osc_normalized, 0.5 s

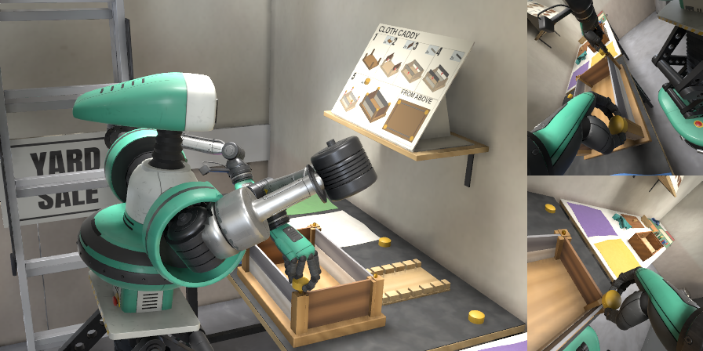R 314 -112 959, 0 0 -100, 44 -90 0, 28, tips 16 26 124, 24 69 125, 7 69 124, -10 43 56, -22 42 51. L 318 208 944, 0 -1 -100, -17 99 -1, 29, tips 16 -25 124, 24 -69 125, 6 -69 124, -10 -43 56, -22 -42 51. Base. Camera -269 -1227 1660, 38 86 -34, 92 -40 2

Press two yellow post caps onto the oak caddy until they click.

[-0.005, -0.003, -0.024, 0.000, 0.000, 0.000, 0.72, 0.000, 0.000, 0.000, 0.000, 0.000, 0.000, 0.000, 0.000, 0.000, 0.000, 0.000, 0.000, 0.000, 0.000, 0.000, 0.000, 0.000, 0.000, 0.000, 0.000, 0.000, 0.71, 0.000, 0.000, 0.000, 0.000, 0.000, 0.000, 0.000, 0.000, 0.000, 0.000, 0.000, 0.000, 0.000, 0.000, 0.000, 0.000, 0.000, 0.000]
